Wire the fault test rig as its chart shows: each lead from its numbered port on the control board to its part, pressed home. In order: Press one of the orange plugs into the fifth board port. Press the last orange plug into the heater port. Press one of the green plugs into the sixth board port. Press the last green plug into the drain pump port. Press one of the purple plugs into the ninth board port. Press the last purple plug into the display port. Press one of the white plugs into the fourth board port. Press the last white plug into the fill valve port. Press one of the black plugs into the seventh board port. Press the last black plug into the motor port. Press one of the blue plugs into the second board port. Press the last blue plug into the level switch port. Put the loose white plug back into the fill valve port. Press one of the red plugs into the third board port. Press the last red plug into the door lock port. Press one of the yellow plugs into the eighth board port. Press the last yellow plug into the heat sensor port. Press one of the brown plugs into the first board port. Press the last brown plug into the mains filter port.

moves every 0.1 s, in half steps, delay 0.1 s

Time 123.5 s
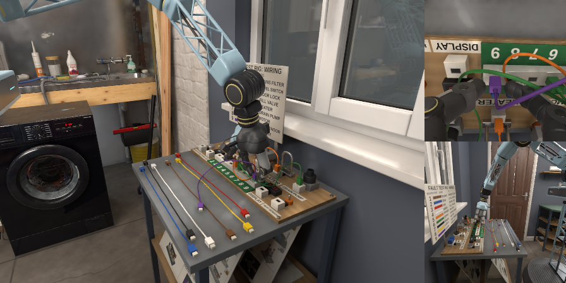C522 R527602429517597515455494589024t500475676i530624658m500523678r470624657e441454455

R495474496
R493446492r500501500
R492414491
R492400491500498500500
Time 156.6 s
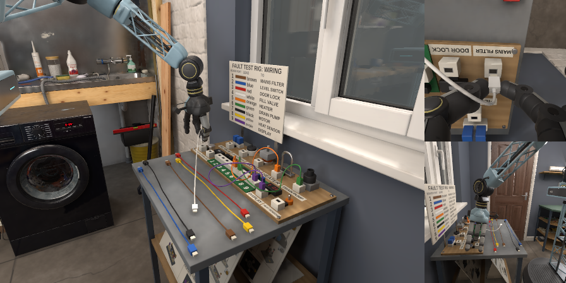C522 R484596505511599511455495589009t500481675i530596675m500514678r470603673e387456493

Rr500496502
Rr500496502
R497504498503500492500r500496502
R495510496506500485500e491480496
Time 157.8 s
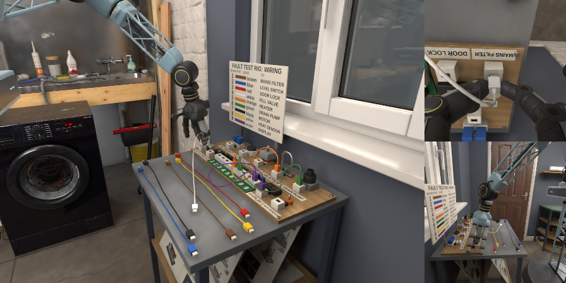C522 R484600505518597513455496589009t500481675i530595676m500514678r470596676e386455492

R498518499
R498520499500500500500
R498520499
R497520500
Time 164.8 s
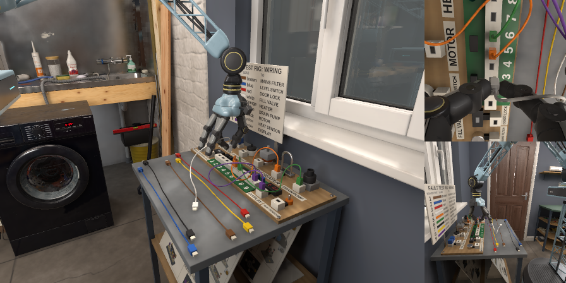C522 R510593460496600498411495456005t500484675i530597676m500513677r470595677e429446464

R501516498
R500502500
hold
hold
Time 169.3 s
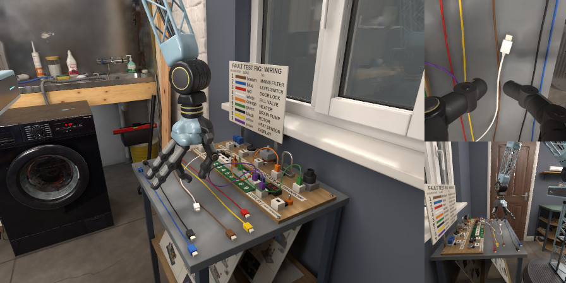C522 R479597415500600500409500458020t500477676i530625657m500521678r470625657e437423435

R482518477e520504473
Re506502492
Re499500502
Re499500504
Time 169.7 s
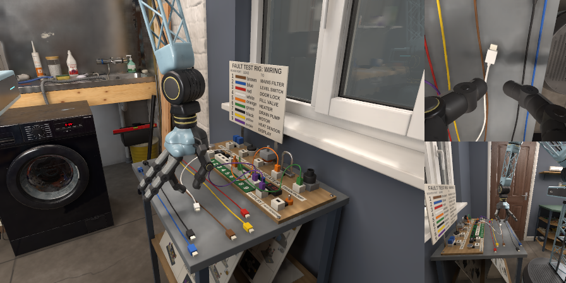C522 R477600412500600500409500458020t500477676i530625657m500521678r470625657e439423432

Re500500503
Re500500500
Re500500500
R501500498500502500500t500498500m500502500
R505508494501508498500t500494500m500506500
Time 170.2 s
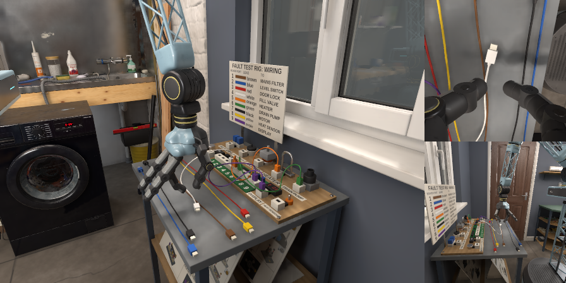C522 R477600412500600500409499458020t500477676i530625657m500521678r470625657e439423432

R510514490501514498500
R509512492502512501500
R505506496502506501500
R509512492500512500500
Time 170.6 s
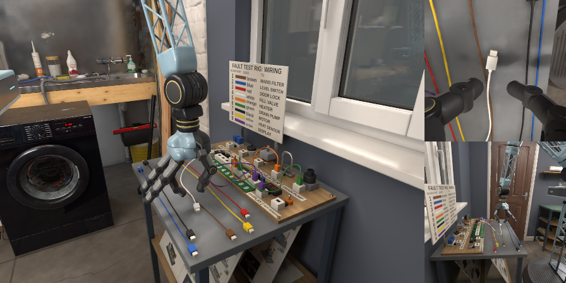C522 R478602410500600501406500465031t500472676i530625657m500526678r470625657e442425430

R515524484500520500500
R515532484500520500500
R510532490500514500500
R505528496
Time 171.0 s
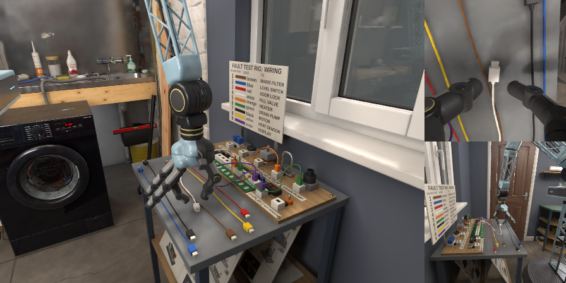C522 R481608407499600500403499478032t500471676i530625657m500526678r470625657e446431430

R500526500
R500518500
hold
Rt500502500m500497500
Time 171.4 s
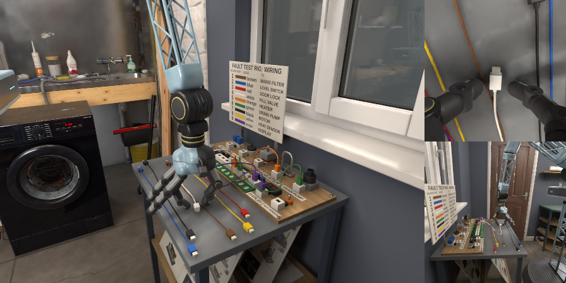C522 R481611407500600500402500478031t500472675i530625657m500526678r470625657e448433429

R500504500500500500500t500504500m500496500
hold
R498504499m500496500
Rt500503501m500496501
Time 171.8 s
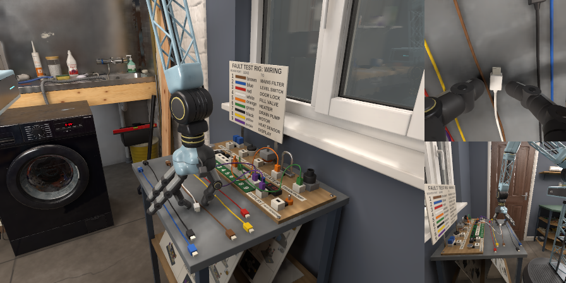C522 R482611407500600501402500478025t500474675i530625657m500523678r470625657e449433428

Rt500503501m500496501
Rt500504500m500496500
Rt500505500m500494500
Rt500505500m500494500
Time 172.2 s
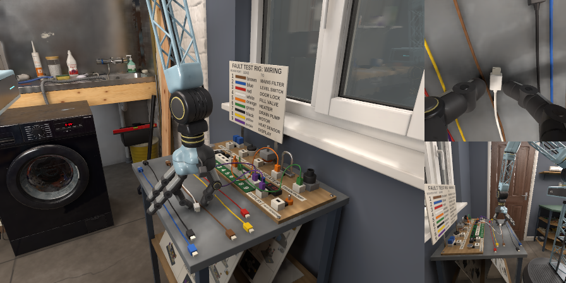C522 R482611407500600501402501478019t500476676i530625657m500519678r470625657e449433428

Rt500505500m500495500
Rt500505500m500495500
Rt500501499m500498499
Rt500504498i500498502m500494497r500496503
Ri500494505m500494497r500493506
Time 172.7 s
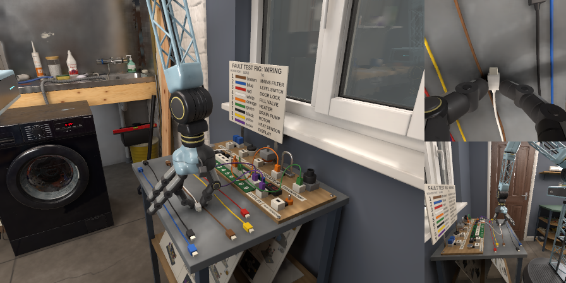C522 R482611407500600501402501478013t500478676i530625657m500515678r470624657e449433428

Ri500492507r500493506
Ri500493506r500492506
Ri500493505r500492506
Ri500496503r500492506
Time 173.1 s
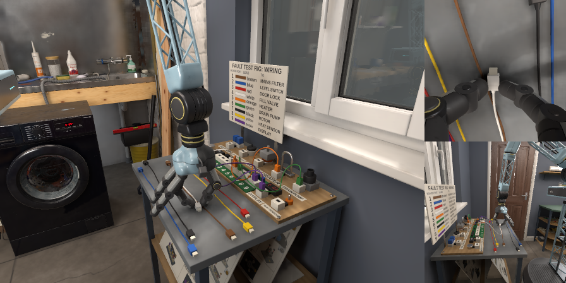C522 R482611407501600501402501478012t500479675i530616664m500514678r470615665e449433428

Rr500492505
R497492500i500496503r500494504
R498468499
R503442500i500497502r500497501
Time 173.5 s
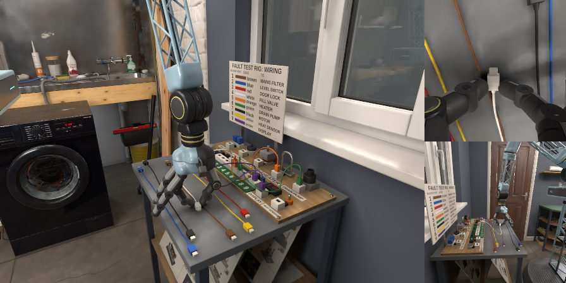C522 R482608407500600501402500478012t500479675i530612668m500514678r470607670e447431429

R506424499500502500500
R522428497500506500500
R546446492499512502500t500504499i500499501
R571472485499518502500
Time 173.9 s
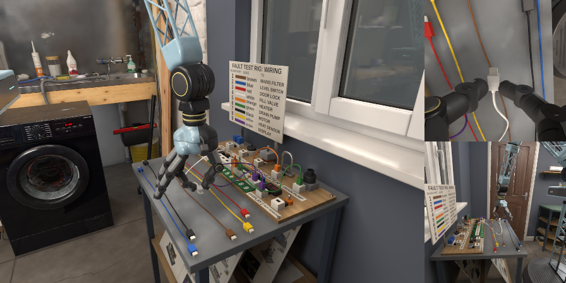C522 R486594406500600501402500482012t500479675i530611668m500514678r470605671e438424434

R592492481500524500500
R601504478500526500500i500502498
R604506478500526500500
R604508480498526499500e538558499
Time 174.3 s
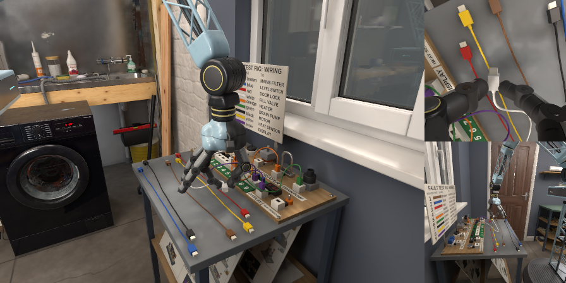C522 R506594402499600501400499501012t500479675i530611668m500514678r470605670e444435438

R603506479500528497500i500498501e539558494
R601508478501526498500i500495503e540562490
R597512480501522498500e541564485
R586516482500516497500i500495503e536558482
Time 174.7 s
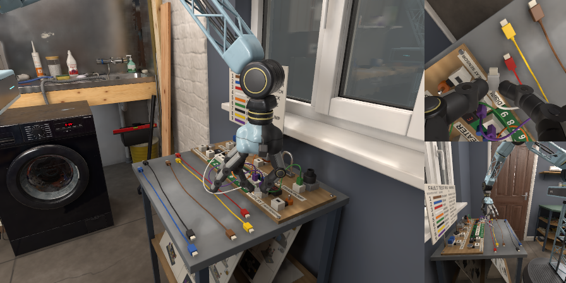C522 R528595398499600500402499519012t500479675i530608669m500514678r470605670e452448436

R565518486500508497500
R539514491
hold
R503502500
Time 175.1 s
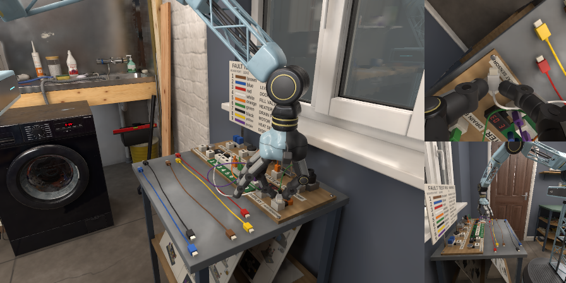C522 R537598396499600500403499523012t500479675i530605671m500514678r470605670e456455434

hold
hold
R498512499
R498522499
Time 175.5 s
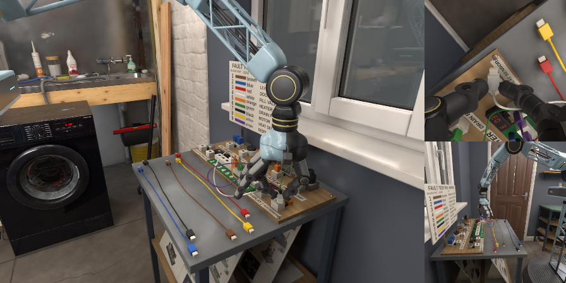C522 R537599396500600500403500523012t500479675i530605671m500514678r470605670e457456434

R498528499500502500500
R500522500
R499518502
R499518502
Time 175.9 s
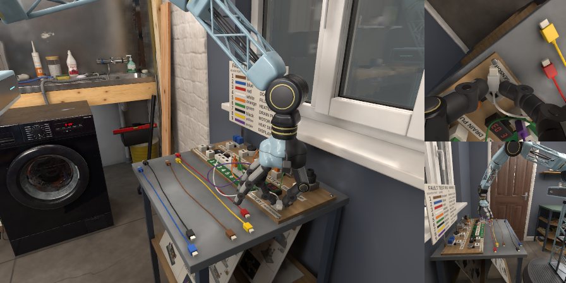C522 R537603396500600500403500524012t500479675i530605671m500514677r470605670e458459434

hold
hold
R499486502503498500500
R499472504506496499500
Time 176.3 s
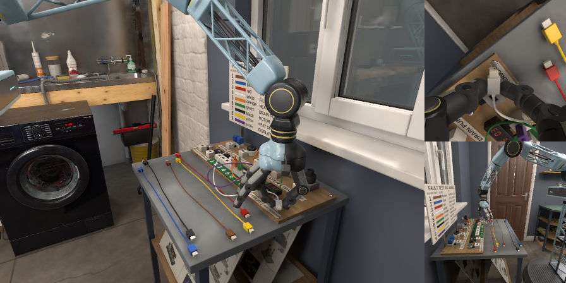C522 R537604396500600501403500523012t500479675i530605671m500514677r470605670e458459433

R500472507510490500500
R494484511514482501500
R493494512520478503500
R492498517523476502500
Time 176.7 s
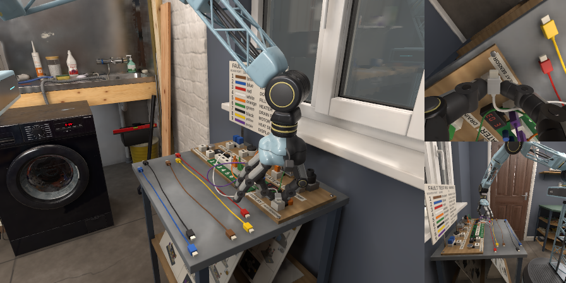C522 R536601399499599511401498512012t500479675i530605671m500514677r470605670e459453427

R494498515526474502500
R492498517526474502500
R494498515526474502500
R494498518526474502500
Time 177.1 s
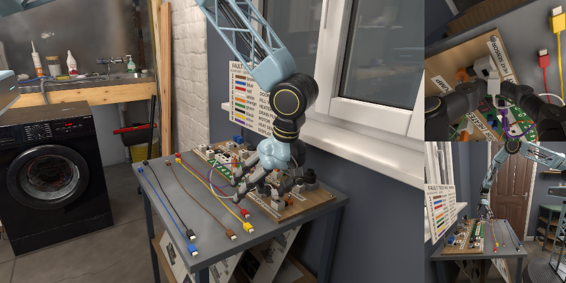C522 R534600402494596527400496492012t500479675i530605671m500514677r470605670e463451415

R495498516526474502500
R495500516526476502500
R496506515527478500500
R495514514528480503500
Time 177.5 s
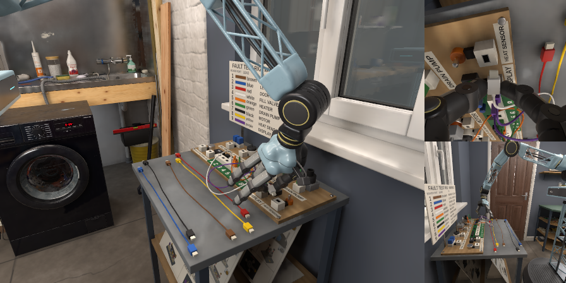C522 R533600407488590542403499474012t500479675i530605671m500514677r470605670e467454404

R498522506524488505500
R500528500519496504500
R501520496509500502500
R502508491498500499500
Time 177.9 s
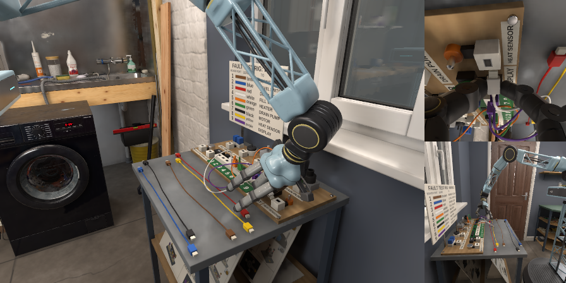C522 R533605407483583552405500468011t500480675i530605671m500514677r470605670e471462396

R502496491492500497500
R502490491488500496500
R503488490484500495500
R503486492484500495500
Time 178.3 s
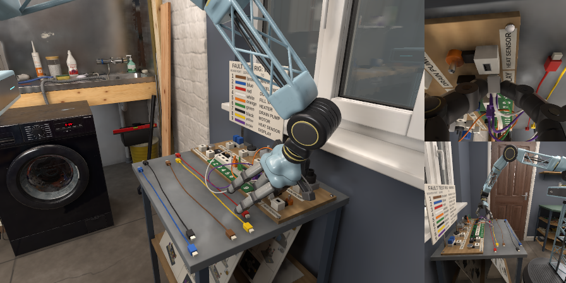C522 R534603405485588546405500468012t500479675i530605671m500515678r470605670e469459400

R503488492486500495500
R504490491486500495500
R504494488485500496500
R503494490485500496500
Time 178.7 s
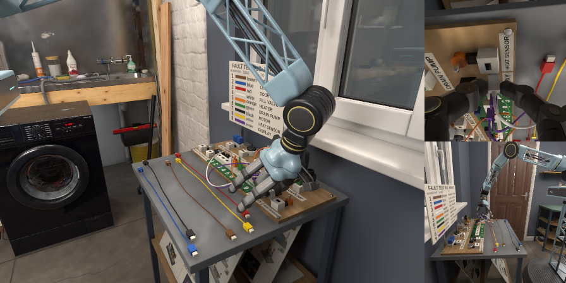C522 R534601403488592537405500468012t500479675i530605671m500515678r470605670e467455406

R503494492490500497500
hold
hold
hold
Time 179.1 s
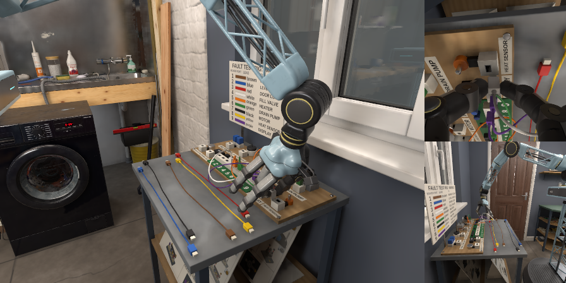C522 R535601402489594533405500468012t500479675i530605671m500515678r470605670e466454408

hold
Rt500505498i500501499m500491497r500502500
R500496500t500512496m500481492
R499474502500504500500t500519492i500499501m500471485r500499501
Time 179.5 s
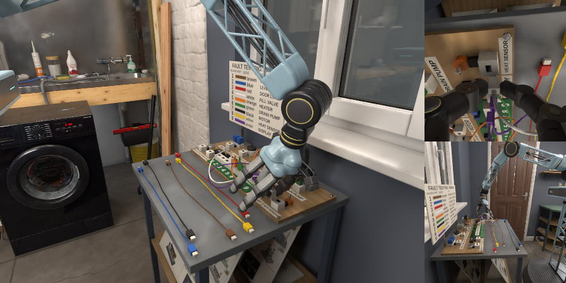C522 R535601402489594533405500468011t500479675i530606671m500514677r470607670e466454408

R498446506500508500500t500521491i500495503m500469484r500494503e482454501
R496418515500516500500t500521491i500492504r500494503
R494404525500526500500i500494503r500493504
R490412550500534500500i500494503r500493503
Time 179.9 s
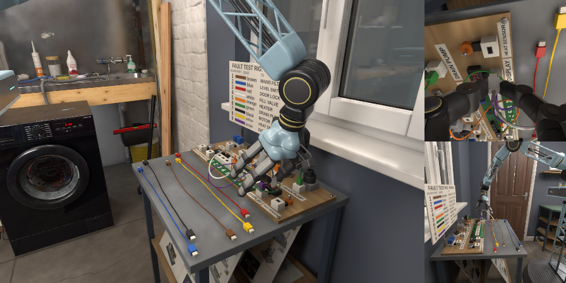C522 R534585405493594534402500480009t500481675i530599674m500513677r470601673e460441410

R485432574500536503500i500496502m500469484r500494503
R480464594500536503500
R477486605500534503500
R475498611502534501500
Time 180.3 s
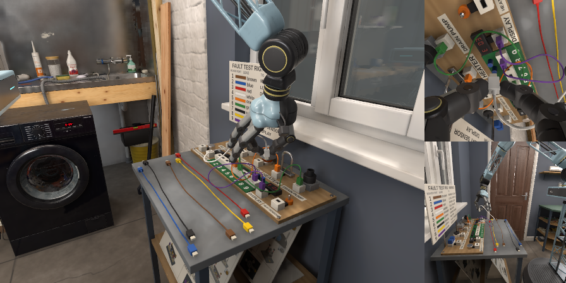C522 R531576420501594535400499503009t500481675i530596676m500513677r470595676e452432418

R476498612500534500500
R475500611500534500500
R475500611502534501500
R476500609502534501500
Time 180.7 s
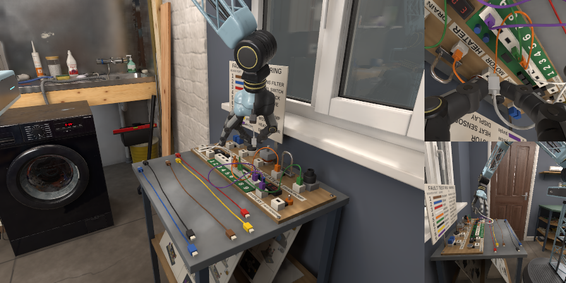C522 R526576447509593534405498531009t500481675i530596676m500513677r470595676e441428436

R478500610499534502500e453494563
R476498612500534500500e449496565
R476498612500534500500e447502568
R475500611500532500500e442510571
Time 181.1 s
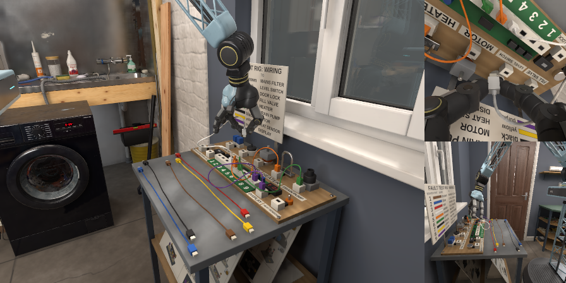C522 R521576470516594531416497554009t500481675i530596676m500513677r470595676e430427449

R476500612500532500500
R476500612500534500500
R478500610500534500500
R478514606500534500500
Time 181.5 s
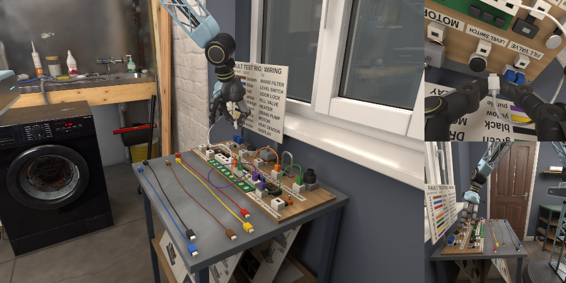C522 R516576493523594526431496573009t500481675i530596676m500513677r470595676e417432466

R480534594500534500500
R486564569501532498500
R492584544501528498500
R496580522503520500500
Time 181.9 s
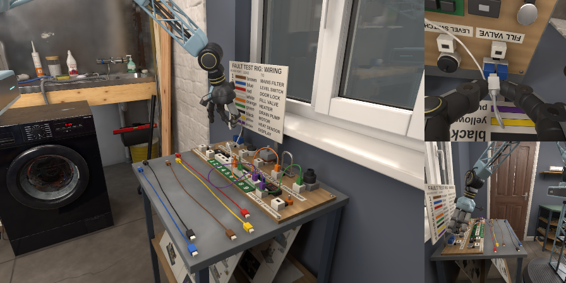C522 R513588509528594520450496587009t500481675i530596676m500513677r470595676e408447480

R498560509503512500500
R499532502501506498500
hold
hold
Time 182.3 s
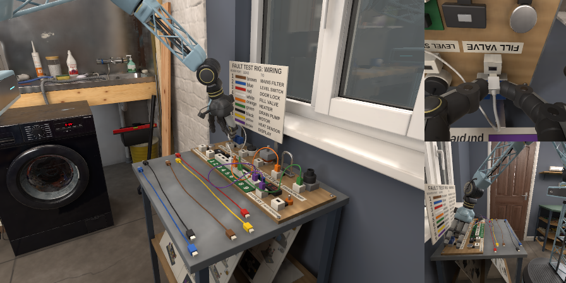C522 R513596510529594519455495589009t500481675i530596676m500513677r470595676e409453482

R501498498
hold
hold
hold
R500504497504500498500
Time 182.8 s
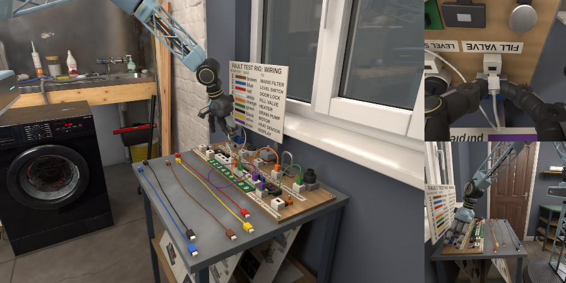C522 R513596510529594519455495589009t500481675i530596676m500513677r470595676e409453482

R499510494506500495500e524480478
R500514493
R500514497
R500516500
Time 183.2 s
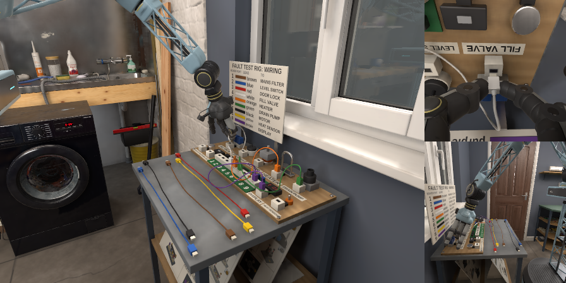C522 R513598509531592522455494589009t500481675i530596676m500513677r470595676e412452480

R500516500
hold
hold
hold
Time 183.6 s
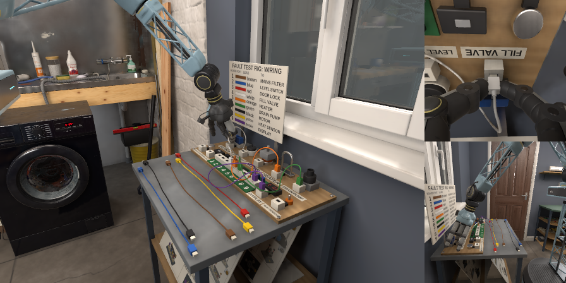C522 R513600510531592522455494589009t500481675i530596676m500513677r470595676e413453480

R501510498
R500516500
R500520500
R500522500
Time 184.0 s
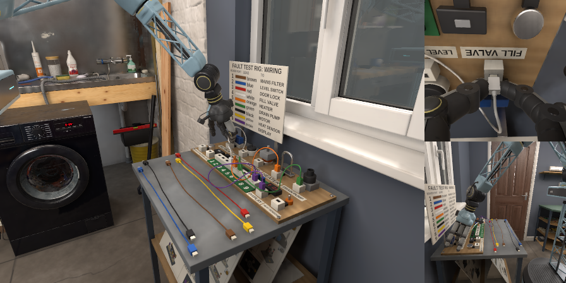C522 R513601510531592522455494589009t500481675i530596676m500514677r470595676e413453480

R498520499
hold
hold
R500504500t500517493i500498501m500472486r500499500
